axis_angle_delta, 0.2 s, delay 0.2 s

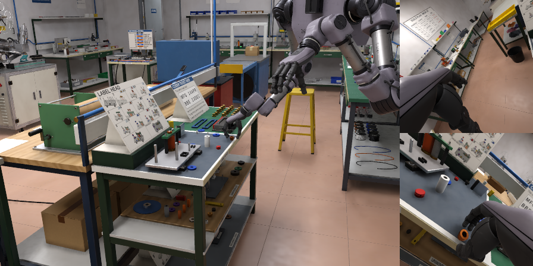R 192 -422 824, 2 -3 -100, 64 -77 4, 38, tips 15 20 124, 23 73 125, 5 73 125, -11 40 66, -27 38 60. L 438 231 1196, 13 16 -98, -99 11 -12, 96, tips 15 12 123, 26 -105 124, 5 -106 125, -16 -106 122, -40 -102 103. Base. Camera 1271 1083 1424, -48 -82 -30, -86 51 -2

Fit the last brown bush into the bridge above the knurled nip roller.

right gripper: 2.1; thumb: 0.0 1.0 0.0; index: -0.1 -0.9 0.0; middle: 0.0 -0.9 0.0; ring: 0.0 0.0 0.0; little: 0.0 0.0 0.0
left position: 0.0 0.0 0.0
base: 0.0 0.0 0.0
